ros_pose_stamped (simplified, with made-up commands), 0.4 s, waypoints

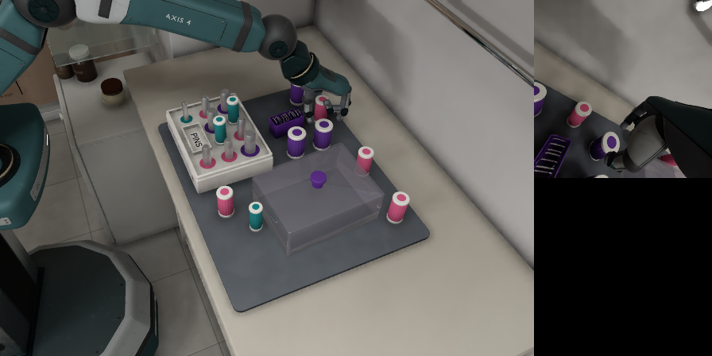R 751 -1 94, 0 0 -100, 100 -3 0, 29, tips 15 16 124, 15 77 126, 6 43 74. Base. Camera 498 -725 773, 12 64 -76, 99 -17 1
pose: {position: {x: 0.7507, y: -0.0013, z: 0.0939}, orientation: {x: -0.717, y: -0.697, z: -0.001, w: 0.001}}
gripper: {position: 0.0290}
thumb: {thumb_x: 0.0152, thumb_y: 0.0163, thumb_z: 0.1241}
index: {index_x: 0.0152, index_y: 0.0775, index_z: 0.1255}
middle: {middle_x: 0.0062, middle_y: 0.0431, middle_z: 0.0742}
base: {forward: 0.0000, left: 0.0000, turn_left: 0.000}

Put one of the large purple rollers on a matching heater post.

pose: {position: {x: 0.7498, y: -0.0008, z: 0.0844}, orientation: {x: -0.717, y: -0.698, z: -0.002, w: 0.002}}
gripper: {position: 0.0273}
thumb: {thumb_x: 0.0152, thumb_y: 0.0189, thumb_z: 0.1242}
index: {index_x: 0.0152, index_y: 0.0750, index_z: 0.1255}
middle: {middle_x: 0.0061, middle_y: 0.0432, middle_z: 0.0743}
